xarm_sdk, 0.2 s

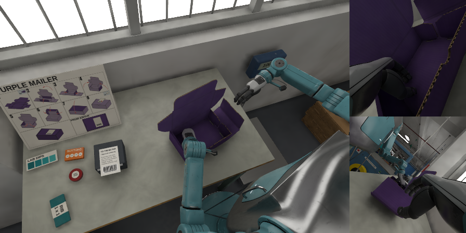R 437 -238 135, 3 55 -84, 3 84 55, 44, tips 15 19 124, 21 78 125, 4 80 125. L 445 57 18, 2 -1 -100, -89 46 -3, 24, tips 15 -27 125, 21 -66 126, 4 -66 125. Base. Camera 194 362 881, 40 -34 -85, -58 -81 5
right.set_servo_cartesian([437.3, -238.3, 135.1, 146.7, 0.2, 177.7])
right.set_gripper_position(392)
right.move_thumb(15.4, 19.4, 123.9)
right.move_index(21.3, 77.6, 125.0)
right.move_middle(4.0, 79.8, 125.0)
left.set_servo_cartesian([444.7, 57.3, 18.5, -178.4, 0.1, -117.1])
left.set_gripper_position(214)
left.move_thumb(15.1, -27.3, 124.7)
left.move_index(20.9, -66.4, 125.5)
left.move_middle(4.1, -66.5, 125.3)
base.move(0.0, 0.0, 0.0)

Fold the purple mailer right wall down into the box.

right.set_servo_cartesian([441.3, -239.2, 128.2, 146.2, 0.3, 177.2])
right.set_gripper_position(397)
right.move_thumb(15.4, 15.4, 123.9)
right.move_index(21.3, 78.6, 125.0)
right.move_middle(4.0, 78.9, 125.0)
left.set_servo_cartesian([443.4, 56.6, 4.9, -178.2, 0.1, -117.0])
left.set_gripper_position(82)
left.move_thumb(20.2, -31.3, 123.7)
left.move_index(20.8, -66.0, 124.9)
left.move_middle(4.2, -66.7, 125.3)
base.move(0.0, 0.2, 0.0)
